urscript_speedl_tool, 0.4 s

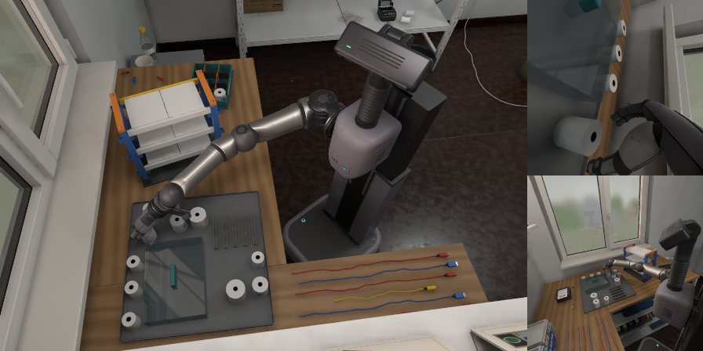R -399 1118 519, -42 86 30, -57 0 -82, 61, tips 12 2 105, 20 76 105, 6 76 105, -8 34 55. Base. Camera 1207, 0 84 54, 100 0 0

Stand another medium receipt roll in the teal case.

speedl(in_tool([0.001, -0.003, -0.001, 0.00, 0.00, 0.00]), a=5)
rq_move(60)
set_thumb([0.000, 0.000, 0.000])
set_index([0.000, 0.000, 0.000])
set_middle([0.000, 0.000, 0.000])
set_ring([0.000, 0.000, 0.000])
set_base([0.000, 0.000, 0.000])
